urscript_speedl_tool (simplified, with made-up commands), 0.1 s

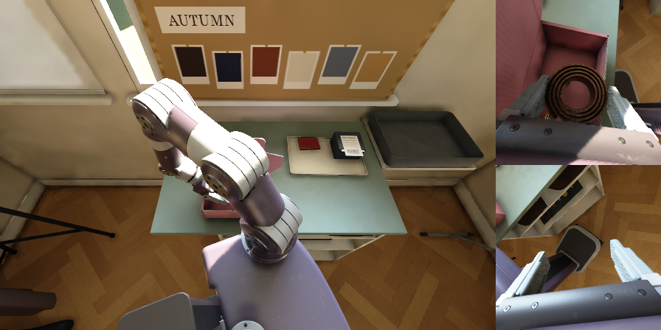R 415 541 -113, -6 90 42, 87 26 -42, 94. L -81 696 353, 65 76 0, 0 -1 -100, 86. Base. Head 70 57. Camera 1635, 0 84 55, 100 0 0

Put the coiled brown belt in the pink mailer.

right: speedl(in_tool([0.000, 0.000, 0.000, 0.00, 0.00, 0.00]), a=5)
right: rq_move(0)
left: speedl(in_tool([0.008, -0.013, 0.036, 0.00, 0.00, 0.00]), a=5)
left: rq_move(65)
set_base([0.000, 0.000, 0.00])
set_head([0.00, 0.00])
